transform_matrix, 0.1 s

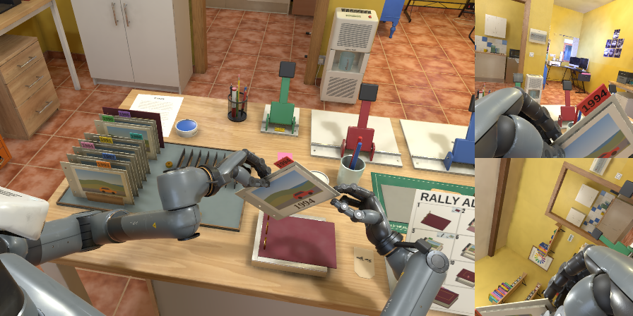R 621 -256 269, -33 91 26, 94 29 16, 13, tips 17 32 123, 25 62 124, 6 62 125, -13 40 67. L 557 -101 298, 44 -65 -62, -89 -36 -26, 0, tips 17 -41 123, 24 -56 124, 6 -56 124, -14 -43 56. Base. Camera 12 -329 870, 66 37 -65, 50 -86 3
right matrix: -0.068 0.943 -0.326 0.621 -0.301 0.292 0.908 -0.256 0.951 0.160 0.264 0.269; gripper: 0.013; thumb: 0.017 0.032 0.123; index: 0.025 0.062 0.124; middle: 0.006 0.062 0.125; ring: -0.013 0.040 0.067
left matrix: 0.053 -0.895 0.443 0.557 -0.668 -0.362 -0.650 -0.101 0.742 -0.262 -0.617 0.298; gripper: 0.000; thumb: 0.017 -0.041 0.123; index: 0.024 -0.056 0.124; middle: 0.006 -0.056 0.124; ring: -0.014 -0.043 0.056
base: 0.000 0.000 0.000

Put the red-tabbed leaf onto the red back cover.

right matrix: -0.068 0.944 -0.324 0.618 -0.302 0.291 0.908 -0.248 0.951 0.159 0.265 0.272; gripper: 0.014
left matrix: 0.052 -0.894 0.444 0.557 -0.667 -0.362 -0.651 -0.100 0.743 -0.262 -0.616 0.298; thumb: 0.021 -0.070 0.108; index: 0.023 -0.042 0.118; middle: 0.006 -0.040 0.115
